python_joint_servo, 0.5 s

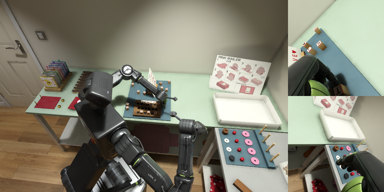R joints 31 83 10 125 87 -97 34, 360 -375 291, 0 0 -100, 100 0 0, 96, tips 15 -12 123, 21 106 124, 4 106 125, -13 107 122, -28 104 102. L joints 96 7 -116 80 65 -80 116, 564 39 40, 0 0 -100, -81 -58 0, 7, tips 15 -30 124, 16 -60 125, 6 -44 71, -10 -41 63, -21 -40 57. Torso joints 348. Base. Camera -138 -607 1107, 42 55 -72, 78 -62 -2
right.servo_j([0.549, 1.452, 0.170, 2.185, 1.516, -1.698, 0.595])
right.gripper.move(0.096)
right.move_thumb(0.015, -0.012, 0.123)
right.move_index(0.021, 0.106, 0.124)
right.move_middle(0.004, 0.106, 0.125)
right.move_ring(-0.013, 0.107, 0.122)
right.move_little(-0.028, 0.104, 0.102)
left.servo_j([1.678, 0.116, -2.030, 1.400, 1.133, -1.389, 2.033])
left.gripper.move(0.007)
left.move_thumb(0.015, -0.030, 0.124)
left.move_index(0.016, -0.060, 0.125)
left.move_middle(0.006, -0.044, 0.071)
left.move_ring(-0.010, -0.041, 0.063)
left.move_little(-0.021, -0.040, 0.057)
torso.move(0.348)
base.move(0.000, 0.000, 0.000)

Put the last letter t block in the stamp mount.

right.servo_j([0.550, 1.454, 0.168, 2.186, 1.517, -1.697, 0.597])
left.servo_j([1.779, 0.201, -1.970, 1.531, 1.150, -1.398, 1.915])
left.gripper.move(0.000)
left.move_thumb(0.016, -0.044, 0.120)
left.move_index(0.018, -0.046, 0.120)
left.move_middle(0.007, -0.044, 0.066)
left.move_ring(-0.010, -0.041, 0.058)
left.move_little(-0.021, -0.040, 0.053)
